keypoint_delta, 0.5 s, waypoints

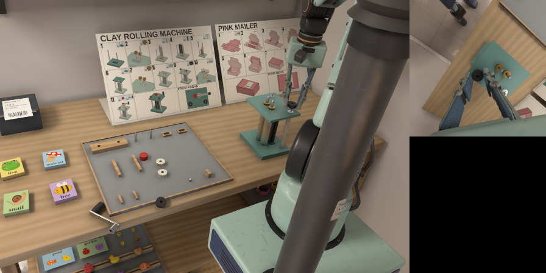R 310 507 947, 0 100 -1, -98 0 19, 27. Base. Camera 698, 5 57 82, 100 -9 0

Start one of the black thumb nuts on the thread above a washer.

R500509500475500504527500495 B500500500
